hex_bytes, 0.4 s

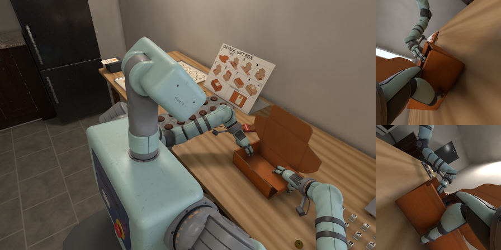R 357 713 576, -1 88 48, -49 -42 76, 69, tips 13 -3 105, 18 81 104, 3 75 105. L 261 736 754, 36 93 1, -47 17 87, 3, tips 10 -37 101, 17 -52 104, 3 -53 106. Base. Camera 757, 0 61 79, 100 0 0

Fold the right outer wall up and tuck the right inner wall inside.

7EA7B283A9977067A059E8088388078007D27F87FF7EF800800800800800800800FE6800800800800800800800800800800800800
